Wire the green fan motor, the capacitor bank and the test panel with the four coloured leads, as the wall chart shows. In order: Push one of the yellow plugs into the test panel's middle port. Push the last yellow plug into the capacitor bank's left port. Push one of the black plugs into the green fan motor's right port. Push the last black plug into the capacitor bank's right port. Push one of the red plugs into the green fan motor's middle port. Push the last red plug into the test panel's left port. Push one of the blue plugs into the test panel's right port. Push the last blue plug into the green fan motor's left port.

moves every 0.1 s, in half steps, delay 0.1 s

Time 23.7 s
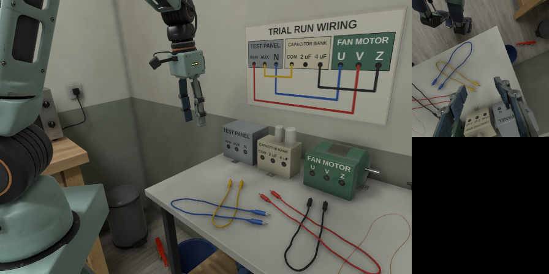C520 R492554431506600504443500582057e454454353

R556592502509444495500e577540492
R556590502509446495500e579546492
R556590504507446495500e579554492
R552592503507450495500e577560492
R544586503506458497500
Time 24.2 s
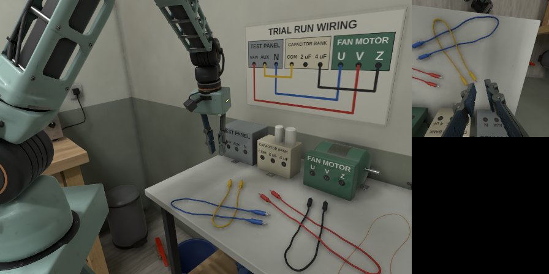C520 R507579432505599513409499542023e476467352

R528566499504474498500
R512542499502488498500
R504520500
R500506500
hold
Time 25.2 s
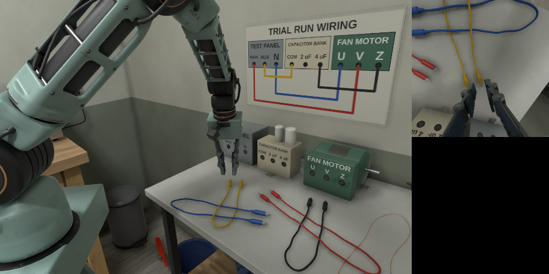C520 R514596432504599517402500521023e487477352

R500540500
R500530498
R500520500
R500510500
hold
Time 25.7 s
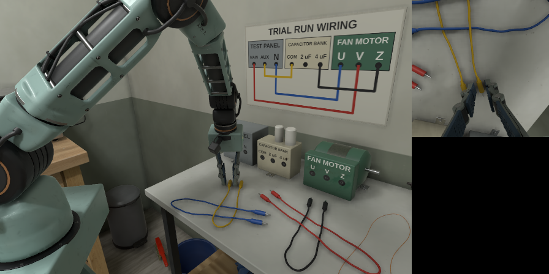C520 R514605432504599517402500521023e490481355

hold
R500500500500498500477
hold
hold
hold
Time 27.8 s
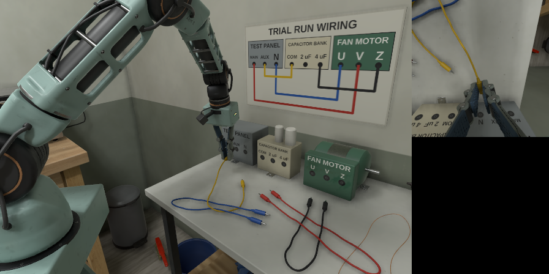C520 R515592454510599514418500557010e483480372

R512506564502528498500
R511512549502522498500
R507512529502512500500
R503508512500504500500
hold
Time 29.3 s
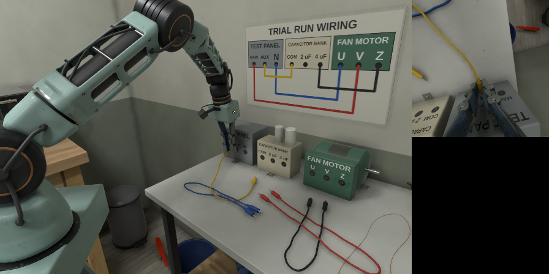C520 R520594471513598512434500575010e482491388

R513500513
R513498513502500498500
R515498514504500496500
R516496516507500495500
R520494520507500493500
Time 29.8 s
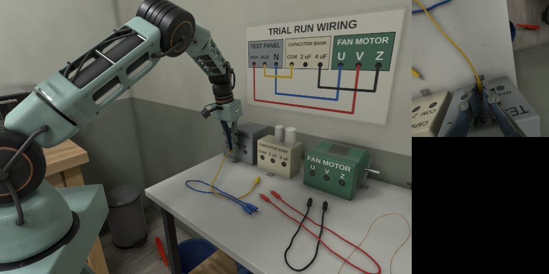C520 R522594473513598512434500575010e483493389

R526494525509500493500
hold
R526494525
R522496520507502493500
R520496520
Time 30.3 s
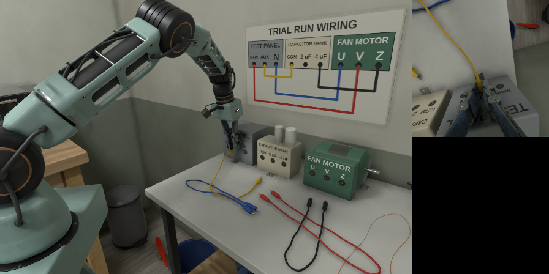C520 R523594474514598512433500575011e483494390

hold
R518496518
R509498509504500496500e505498492
R498500500502500500500
R496500498
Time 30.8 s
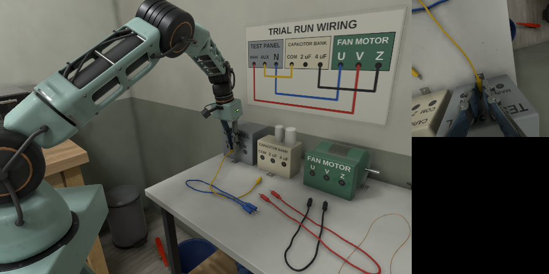C520 R523594474515598512434501575010e483494390

hold
R496500498498500502500
hold
hold
R496500498500500500512
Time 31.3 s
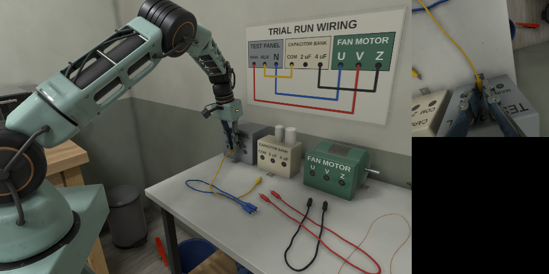C520 R523594474514598512434500575010e483493389

hold
R498500500
hold
R500498500
R500488500
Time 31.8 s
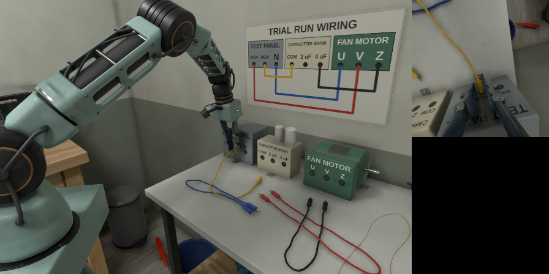C520 R522594473514598512434500575022e483493389

R500476498
R505472486500496500500
R511474469500492502500
R522484444500488502500
R530494425500484500500
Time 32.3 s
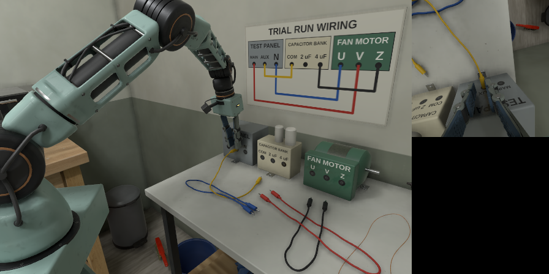C520 R523589470514598513431500573023e483489385

R533500415500482500500
R531500413498480502500
R531502413498480502500
R533506415500480502500e521492430
R530522423500482502500e522504438
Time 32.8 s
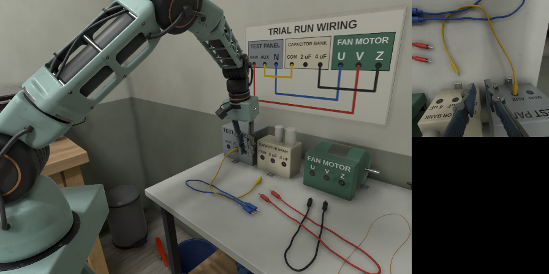C520 R532588448511598514420500560023e487482367

R525538434500486500500e521510456
R514538461498490500500e517512476
R508528481
R502516496
R500506498
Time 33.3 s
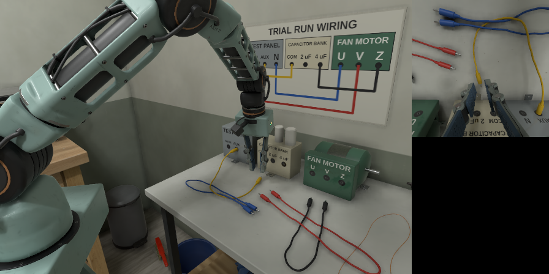C520 R537596433509598515413500550023e492484357

hold
hold
R500512502500502500500
R500528502500504500500
R500536500
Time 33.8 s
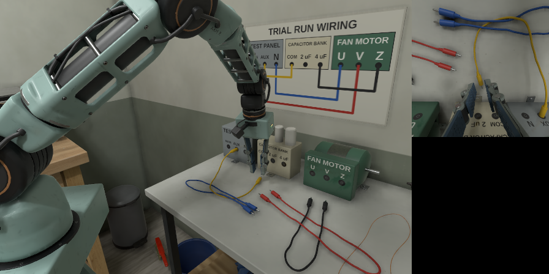C520 R537597433509598515414500550023e493485357

R500534500500502498500
R500526500
R500516500
R500508500
hold
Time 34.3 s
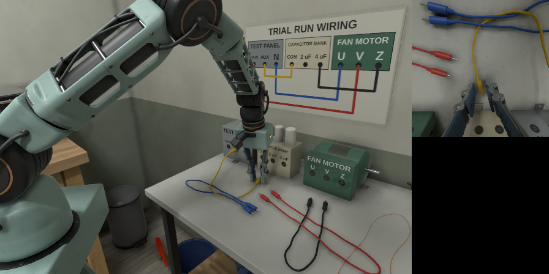C520 R537605433510598515415501552022e494488359

hold
R500500500500500500477
hold
hold
hold
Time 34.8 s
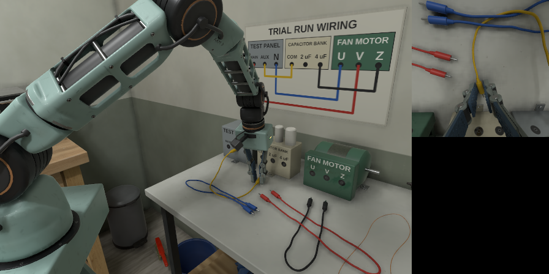C520 R537606433510598515415501552011e494488360

hold
hold
hold
hold
R500464500
R500432504500502500500
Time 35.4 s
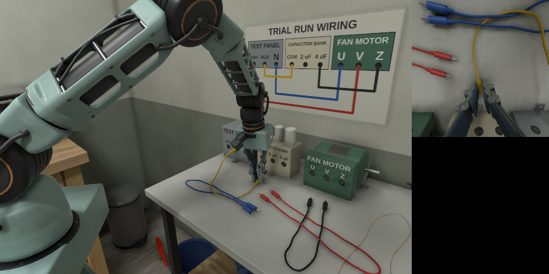C520 R537606433510598515415501552010e494488360

R496438520500514502500
R496470542500530502500
R500492562500538502500
R501500564498538500500
R502502542500524500500
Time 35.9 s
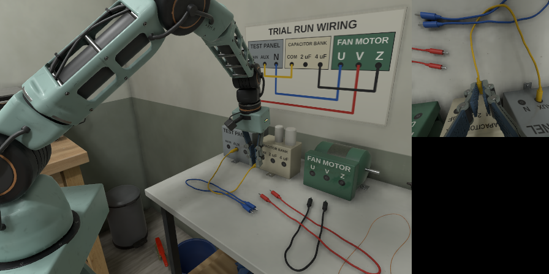C520 R537594441511599513426500567010e490484365

hold
R502500498
R500500500
R500500502500500500500
R500500500
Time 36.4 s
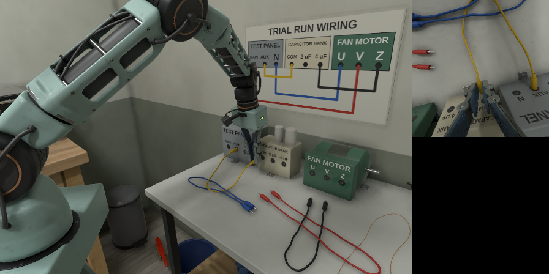C520 R537594447513598512433500575010e489486371

hold
R502500502
R507500507
R511502509
R513502511502502498500
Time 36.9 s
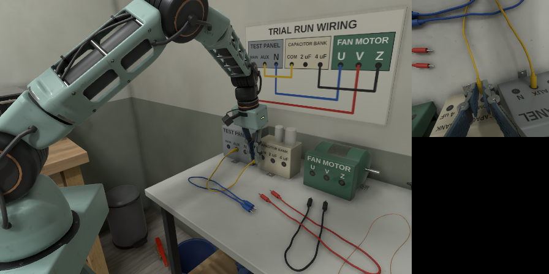C520 R538594448513598512434500575010e489487372

R513500511
R513498511500500500500
R516500516500498500500
R516498516502500496500
R516496518505500494500e504508500
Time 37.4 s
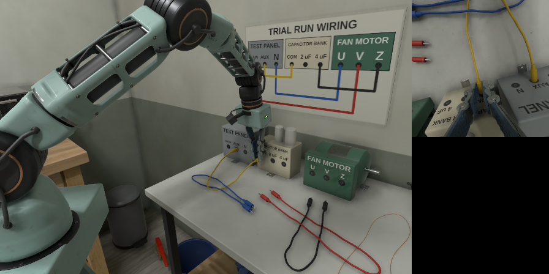C520 R541594450513598512434500575010e490490374

R520496518507500493500
R522494520
hold
hold
R509498509504500496500
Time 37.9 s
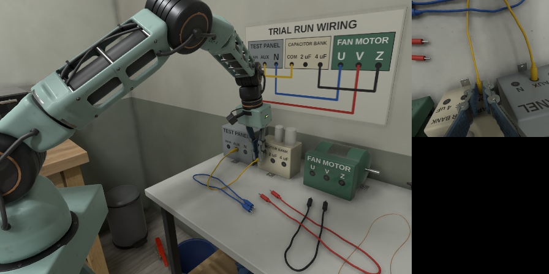C520 R542594451513598512434500575010e491492374

R498500500502500500500
R496500498
hold
hold
R496500500498500500512
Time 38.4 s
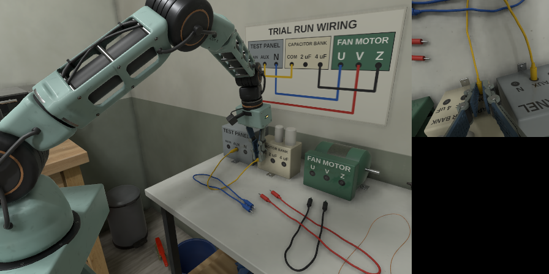C520 R542595451514598513434499575010e491490373

hold
hold
hold
R500498498
R500486498
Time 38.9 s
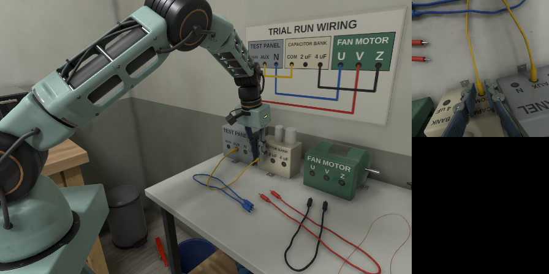C520 R541595451514598512434500575022e491490373

R502474498
R509472487500498500500
R517476472500494502500
R530484447500490502500
R542494428500486500500
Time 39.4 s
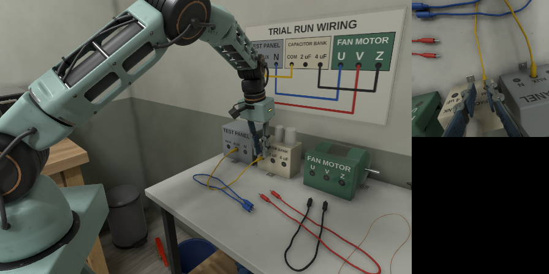C520 R543589448513598512432500574022e490488370

R547500418500486500500
R549500417500486500500
R549500419500484500500
R549500417500484500500e518512438
R549502417500484500500
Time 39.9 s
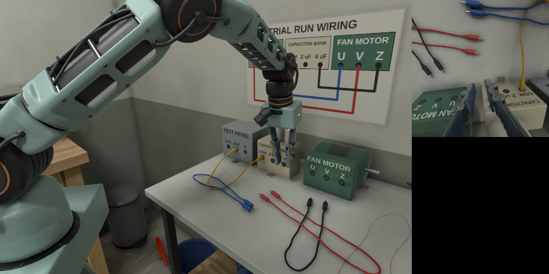C520 R556588424511598514422500562022e494486355

R549500417500486500500
R547502418500486500500
R547508418500484500500
R544522424500486500500
R537536437498490500500
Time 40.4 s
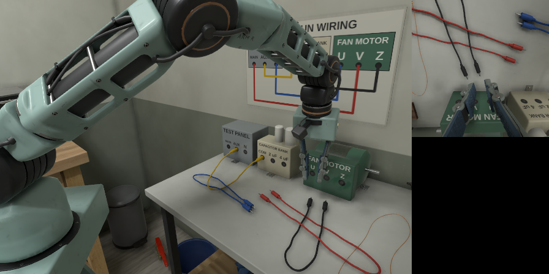C520 R569589401509598516414500550022e498491340

R522538462498494500500
R510530483500496500500
R503514494
hold
hold
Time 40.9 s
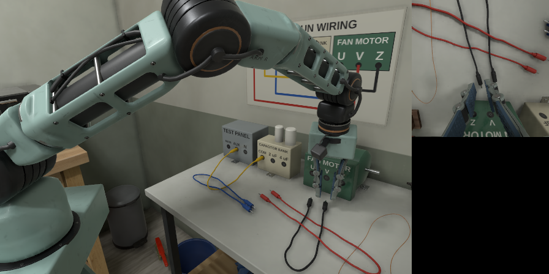C520 R573597394508598516411499546022e501497335

hold
R500514500498502500500
R500528500
R500536500500502498500
R500534500500502498500
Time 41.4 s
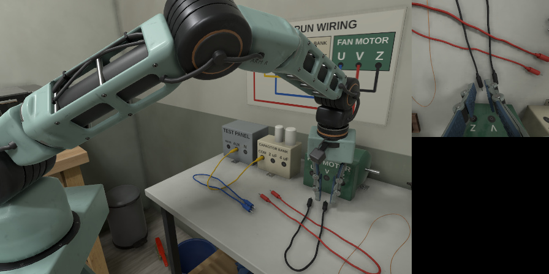C520 R573600394508599515412500547022e502498336

R500526500
R500518500
hold
hold
R502500500500500500477
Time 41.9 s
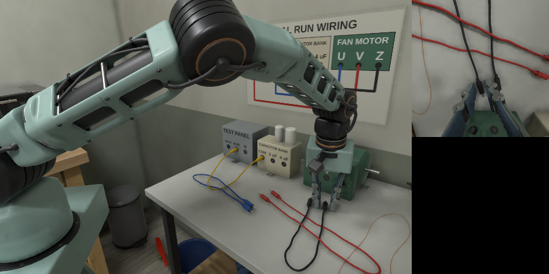C520 R573606394509598515412501548022e503500336

hold
R500500500
hold
hold
hold
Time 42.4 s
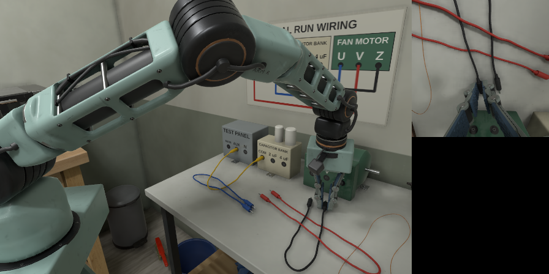C520 R574606394509598515412501548011e503500337

hold
hold
R500464500e495486493
R502432500500504500500e487472493
R512438505500518500500
R523470512500532502500
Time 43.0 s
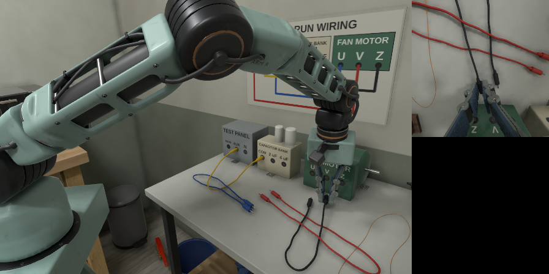C520 R574598394509598515413501549010e501497335

R532492519500542502500
R534500518500546500500
R521502510500530500500
R508502503
hold
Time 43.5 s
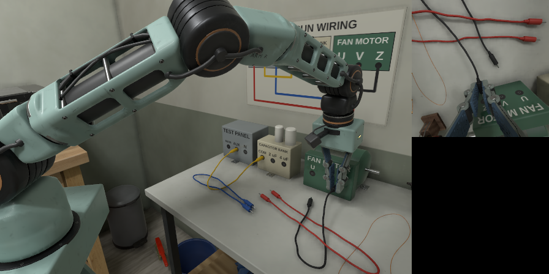C520 R581594397512599511433500575010e502498344

R500500500
R500500502500500498500
R504500504502500496500
R509500507504500496500
R513500509504500496500
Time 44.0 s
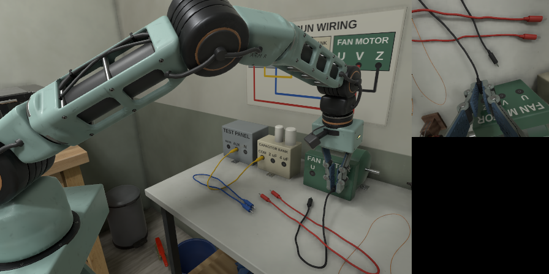C520 R581595398514598512434500575010e502498344

R513500511
R513500513
R515500514
R514498516502500498500
R516496516504500496500
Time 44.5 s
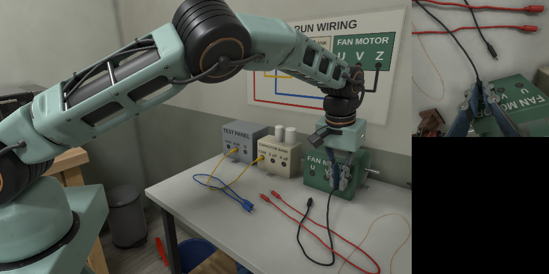C520 R584595400515598514434500575010e503501346

R520494518505500492500
R520494518505500492500
hold
R520492518507500493500
hold
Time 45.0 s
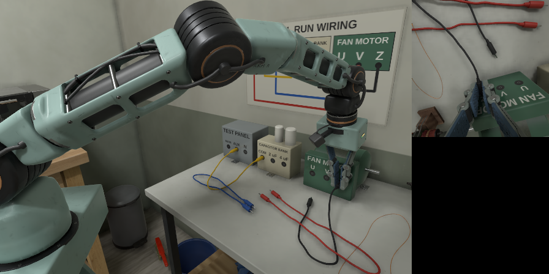C520 R585595401515598514434500575010e504503347

hold
R509496509502500496500
R498498500500500498500
R496498498
R496498498500500500500
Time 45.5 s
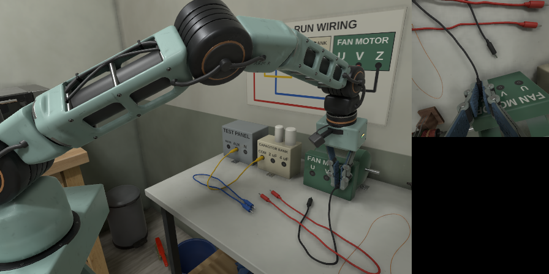C520 R585595401516598514434500575010e503501347

hold
hold
R500498500
R498498500500500500500
hold
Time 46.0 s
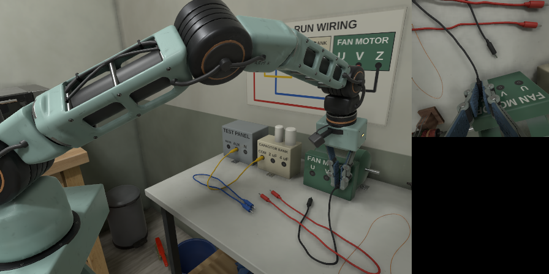C520 R585595401515598514434500575010e503501347

hold
R498498498500500500512
hold
hold
hold
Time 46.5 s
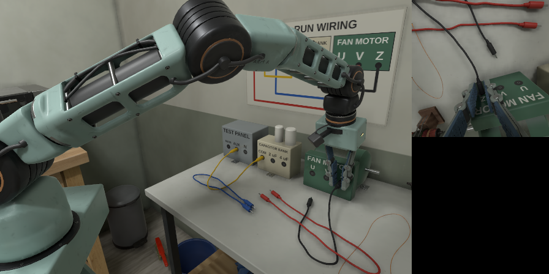C520 R585594401516598514434500575022e503501346

hold
R498490500
R496478498500498502500
R476472496498488502500
R452472495498476502500
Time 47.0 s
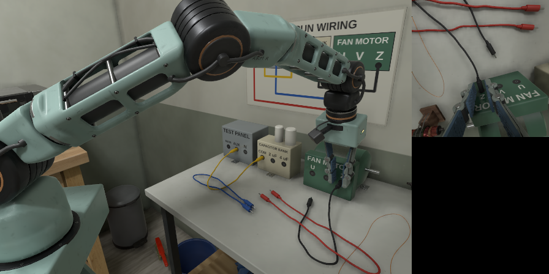C520 R584591401515598514433500574022e503500346

R422482494498462502500
R405496488498452504500
R426516492498462504500
R464534496498482502500
R490540501
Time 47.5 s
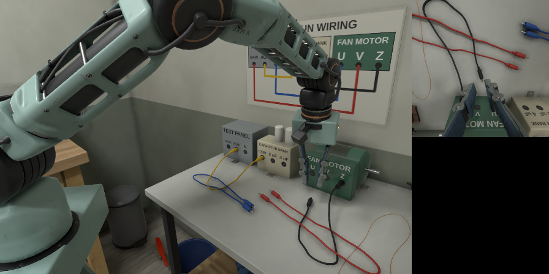C520 R566590399509598515413501549022e496488337

R498534500500498502500
R500518500
hold
hold
hold
hold
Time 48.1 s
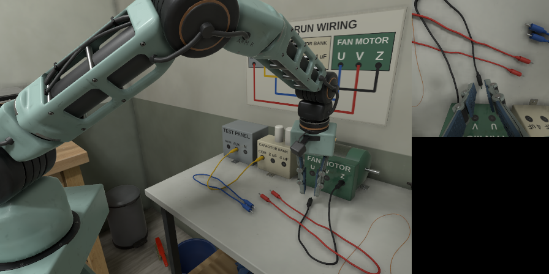C520 R565597399508599515412500548022e498491338

hold
R502500500
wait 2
R500514500500502500500
R500528502500504498500
R500534502e510516501
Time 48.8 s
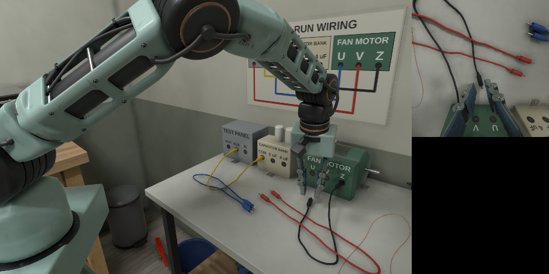C520 R565599399508599515413500549022e498492338

R500532500500502500500
R500526500500502500500
R500518500
R498508500
hold
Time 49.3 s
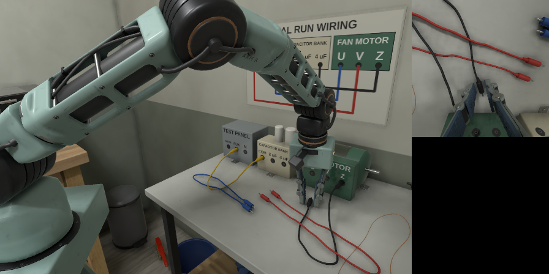C520 R565605399509598515413500550022e500495338

hold
R502498500500500500477
hold
hold
hold
hold
